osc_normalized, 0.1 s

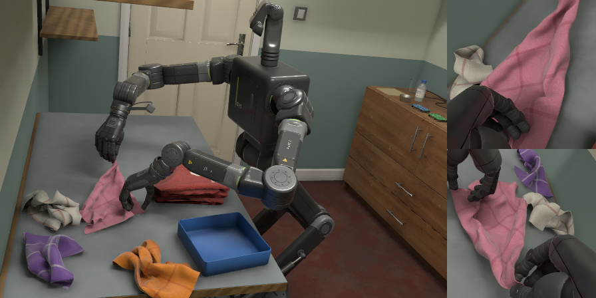R 546 -14 81, 0 0 -100, 65 76 0, 0, tips 17 47 123, 23 59 124, 4 49 127, -13 49 122, -27 50 110. L 519 197 22, 0 0 -100, -88 47 0, 24, tips 15 -28 124, 21 -66 125, 4 -66 125, -13 -67 121, -28 -69 109. Base. Camera 903 1395 784, -44 -81 -40, -90 42 13

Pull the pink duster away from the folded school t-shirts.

[0.000, 0.000, 0.000, 0.000, 0.000, 0.000, 1.00, 0.000, 0.000, 0.000, 0.000, 0.000, 0.000, 0.000, 0.000, 0.000, 0.000, 0.000, 0.000, 0.000, 0.000, 0.000, 0.001, 0.000, -0.006, 0.000, 0.000, 0.000, 0.51, 0.000, 0.000, 0.000, 0.000, 0.000, 0.000, 0.000, 0.000, 0.000, 0.000, 0.000, 0.000, 0.000, 0.000, 0.000, 0.000, 0.000, 0.000]
